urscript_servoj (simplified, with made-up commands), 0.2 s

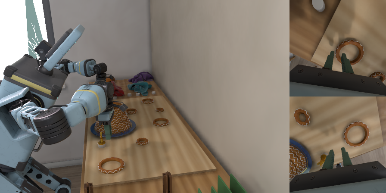R joints 141 64 -97 127 -78 93 74, 410 -281 114, 3 0 -100, -21 -98 0, 24. L joints 137 84 -103 124 -87 92 59, 390 408 53, -1 0 -100, 33 -94 0, 24. Torso joints 358. Base. Camera 410 -1366 652, 14 94 -32, 99 -16 -4
right: servoj([2.4546, 1.1185, -1.6937, 2.2111, -1.3638, 1.6240, 1.2955])
right: rq_move(200)
left: servoj([2.3903, 1.4658, -1.8011, 2.1607, -1.5144, 1.6061, 1.0267])
left: rq_move(200)
set_torso([0.358])
set_base([0.000, 0.000, 0.0000])

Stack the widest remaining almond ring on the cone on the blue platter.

right: servoj([2.4148, 1.2585, -1.7046, 2.2112, -1.4201, 1.6343, 1.2012])
left: servoj([2.3905, 1.4654, -1.8010, 2.1611, -1.5148, 1.6069, 1.0276])
set_base([0.000, 0.000, -0.0001])
